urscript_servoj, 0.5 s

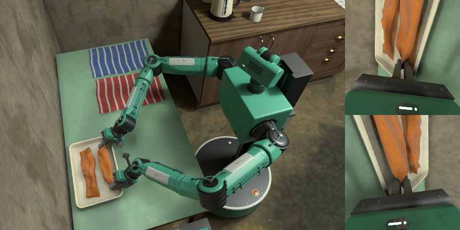R joints 87 26 -99 82 44 -58 -16, 812 -109 826, 73 2 -69, 69 0 73, 7. L joints 103 24 -123 86 52 -44 -3, 799 128 826, 72 -5 -69, -69 -1 -72, 8. Torso joints 498. Base. Camera 721 729 2139, -20 -56 -80, -95 31 2
servoj([1.5253, 0.4454, -1.7256, 1.4272, 0.7661, -1.0110, -0.2863]) # right
rq_move(239) # right
servoj([1.7995, 0.4245, -2.1522, 1.4978, 0.9096, -0.7681, -0.0548]) # left
rq_move(236) # left
set_torso([0.498])
set_base([0.000, 0.000, 0.0000])

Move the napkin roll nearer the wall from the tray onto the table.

servoj([1.5563, 0.4598, -1.7100, 1.4622, 0.8380, -1.0586, -0.3217]) # right
rq_move(210) # right
servoj([1.8398, 0.4368, -2.1445, 1.5260, 1.0039, -0.7913, -0.1153]) # left
rq_move(209) # left
